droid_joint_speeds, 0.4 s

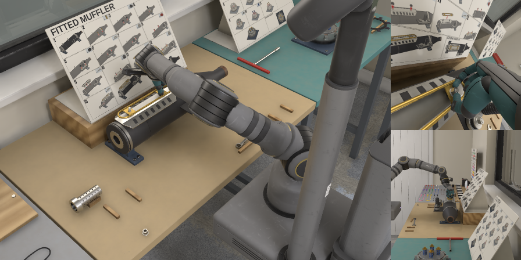R joints -53 51 -69 86 17 51 58, 572 -23 959, 2 -1 -100, 45 -89 1, 1, tips 5 29 90, 16 49 92, 5 38 53. Torso joints 524. Base. Camera -306 773 1828, 51 -55 -66, -74 -68 0

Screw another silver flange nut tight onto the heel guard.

[-0.01, -0.01, 0.00, 0.01, 0.00, -0.03, -0.02, 1.00, 0.000, 0.000, 0.000, 0.000, 0.000, 0.000, 0.000, 0.000, 0.000, 0.000, 0.000, 0.000, 0.000]
